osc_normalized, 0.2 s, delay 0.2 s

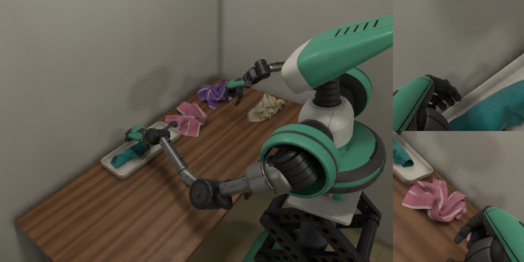R 486 -241 929, 9 1 -100, 99 8 9, 13, tips 15 27 125, 16 66 125, 6 44 74, -10 40 66, -22 39 60. L 743 123 831, 37 -5 -93, -92 13 -38, 64, tips 15 -7 124, 21 -86 125, 4 -86 125, -13 -87 122, -27 -89 109. Base. Camera -70 814 1708, 46 -63 -62, -83 -56 -4

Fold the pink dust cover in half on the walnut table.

[0.000, 0.000, 0.000, 0.000, 0.000, 0.000, 0.73, 0.000, 0.000, 0.000, 0.000, 0.000, 0.000, 0.000, 0.000, 0.000, 0.000, 0.000, 0.000, 0.000, 0.000, 0.000, -0.087, 0.002, 0.144, 0.000, -0.001, -0.007, -0.35, 0.000, 0.000, 0.000, 0.000, 0.000, 0.000, 0.000, 0.000, 0.000, 0.000, 0.000, 0.000, 0.000, 0.000, 0.000, 0.000, 0.000, 0.000]
